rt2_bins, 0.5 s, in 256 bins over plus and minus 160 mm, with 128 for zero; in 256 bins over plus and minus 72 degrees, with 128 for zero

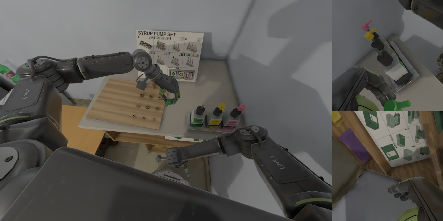R 241 -77 687, -36 -56 -75, 91 -4 -41, 96, tips 15 -12 123, 21 106 124, 4 106 125, -13 107 122, -28 104 102. L 444 106 964, -1 -1 -100, -16 99 -1, 18, tips 16 -29 124, 24 -63 125, 7 -61 125, -10 -43 56, -22 -42 51. Base. Head 16 56. Camera 91 21 1423, 53 15 -83, 28 -96 0

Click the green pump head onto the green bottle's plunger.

0 128 128 128 128 128 128 0 128 128 128 128 128 128 128 128 128 128 128 128 128 128 128 134 41 180 128 128 154 246 128 128 128 128 128 128 128 128 128 128 128 128 128 128 128 128 128 128 128 128
